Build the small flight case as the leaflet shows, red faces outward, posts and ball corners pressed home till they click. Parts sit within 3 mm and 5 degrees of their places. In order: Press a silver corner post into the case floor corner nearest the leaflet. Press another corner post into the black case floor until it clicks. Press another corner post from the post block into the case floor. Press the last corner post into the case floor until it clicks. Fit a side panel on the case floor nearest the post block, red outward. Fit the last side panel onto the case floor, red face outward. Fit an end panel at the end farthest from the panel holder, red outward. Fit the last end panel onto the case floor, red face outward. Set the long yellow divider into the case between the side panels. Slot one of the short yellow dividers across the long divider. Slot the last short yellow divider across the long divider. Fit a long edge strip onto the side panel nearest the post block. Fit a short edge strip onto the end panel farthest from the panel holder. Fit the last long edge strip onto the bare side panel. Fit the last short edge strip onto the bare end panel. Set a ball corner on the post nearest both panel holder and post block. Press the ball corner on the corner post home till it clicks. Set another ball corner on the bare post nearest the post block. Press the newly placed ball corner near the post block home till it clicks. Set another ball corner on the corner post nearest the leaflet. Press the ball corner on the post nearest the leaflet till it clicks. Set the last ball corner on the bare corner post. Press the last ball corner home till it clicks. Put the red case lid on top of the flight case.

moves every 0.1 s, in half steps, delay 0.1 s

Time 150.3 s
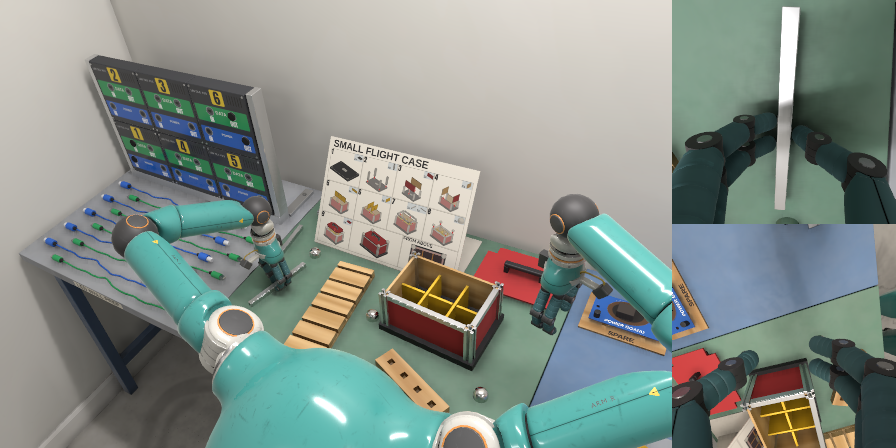C540 R575715431500600500427500431045t500468645i512530646m488530647e599668361 L428774524503600497431504573011t500515645i512487647m488487647e374688480

Lt500499500i500501500m500501500
Lt500490496i500507497m500507497
Lt500481490i500514493m500514493
L500500500t500475486i500519490m500519490
L500488500
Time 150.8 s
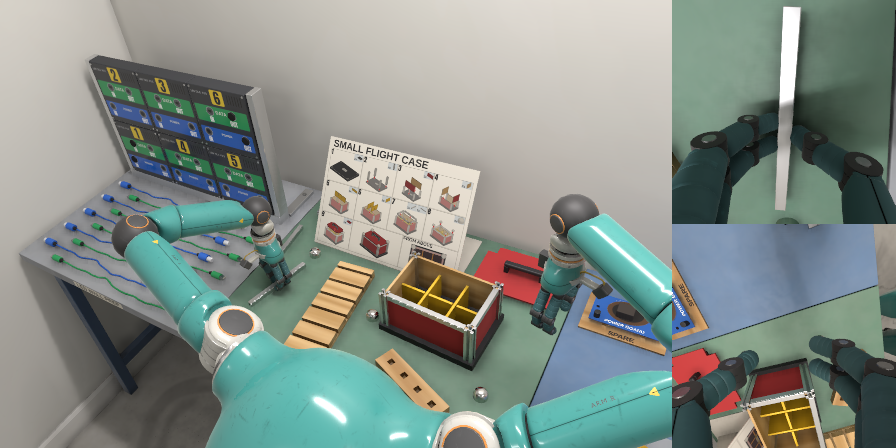C540 R575715431500600500427500431045t500468645i512530646m488530647e599668361 L428774523503600497431505573006t500512644i512489646m488489646e374688480

L505474498500502500500i500519491m500519491
L520460493500508500500
L539448490502514501500
L557436487502520501500e520490515
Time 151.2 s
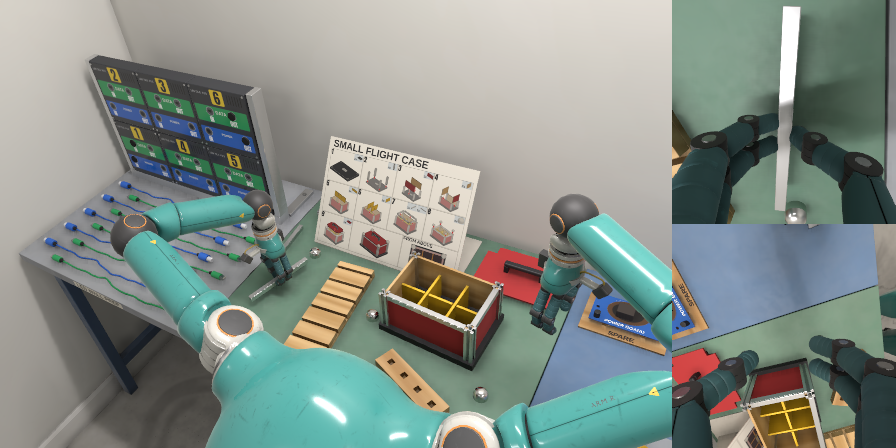C540 R575715431500600500427500431045t500468645i512530646m488530647e599668361 L433765522503600497436504576006t500512644i512489646m488489646e374687480

L570428483500524500500e530484521
L578424480499526502500
L580426479501528503500
L585430479502530501500
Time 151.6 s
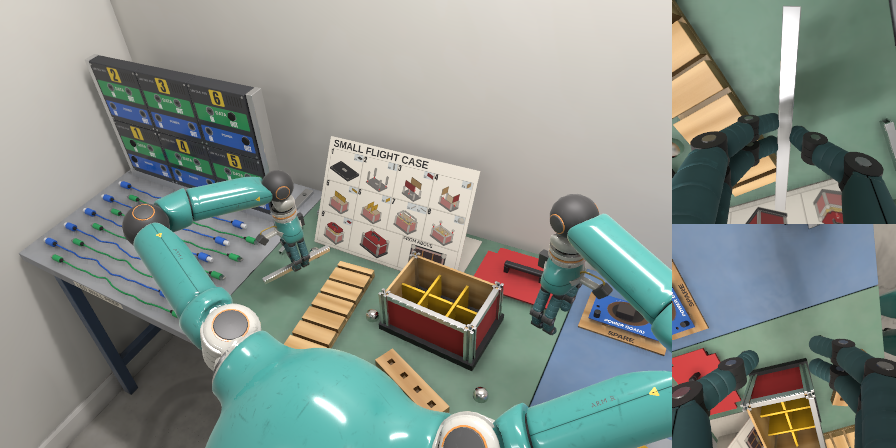C540 R575715431500600500427500431045t500468645i512530646m488530647e599668361 L449749518501600497452503588006t500512644i512489646m488489646e382684486

L587438478500532500500
L592452477499532502500
L598462478499534502500
L601476475499536502500e590488533
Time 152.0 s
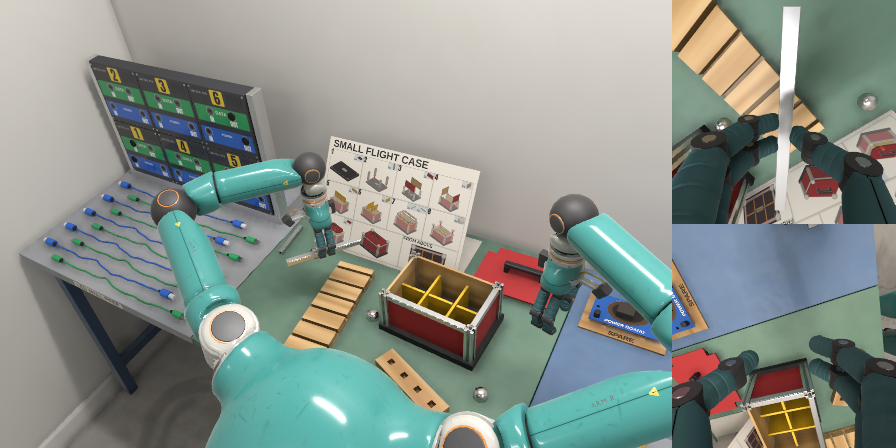C540 R575715431500600500427500431045t500468645i512530646m488530647e599668361 L470738513499600497475502597006t500512644i512489646m488489646e398681494

L604488474502536501500e592490528
L604496474502536501500e597494523
L601500475500536500500
L601502475499536502500
